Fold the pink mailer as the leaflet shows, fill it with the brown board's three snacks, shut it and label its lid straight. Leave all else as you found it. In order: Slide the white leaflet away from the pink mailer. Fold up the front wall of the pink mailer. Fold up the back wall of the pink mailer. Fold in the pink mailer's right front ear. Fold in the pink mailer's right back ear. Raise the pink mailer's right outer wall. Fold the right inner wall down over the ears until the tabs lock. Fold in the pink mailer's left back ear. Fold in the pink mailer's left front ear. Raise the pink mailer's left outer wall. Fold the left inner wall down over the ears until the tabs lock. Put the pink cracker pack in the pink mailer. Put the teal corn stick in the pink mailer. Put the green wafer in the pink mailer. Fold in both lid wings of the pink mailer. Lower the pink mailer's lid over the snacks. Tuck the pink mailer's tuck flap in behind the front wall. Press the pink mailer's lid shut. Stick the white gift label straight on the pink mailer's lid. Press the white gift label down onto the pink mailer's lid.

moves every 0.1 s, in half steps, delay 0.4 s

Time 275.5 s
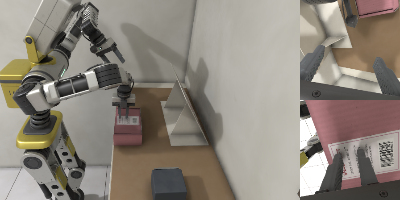C531 R475679496497600500600503509024e469590432 L466618523557582505425550544080e420570591

R500482496
R500456494
R501438488
R500430466
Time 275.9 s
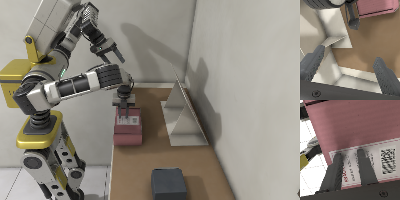C531 R475680497497600500600503508024e470591434 L466618523557582505425550544080e420570591

R499430442
R496436420e471458416
R495450416
R495472446
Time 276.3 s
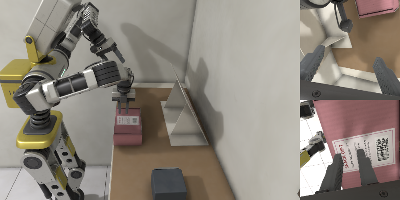C531 R475670495497600500600503509024e468587431 L466618523557582505425550544080e420570591

R499492482
hold
hold
R497486474500500500540
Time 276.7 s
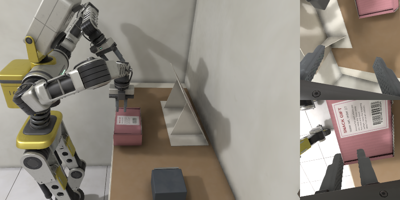C531 R475658479497600500600503508024e462579414 L466618523557582505425550544080e420570591

R497472446500500500540
R498464424500500500540
R497462414500500500526
R497462410e449498415
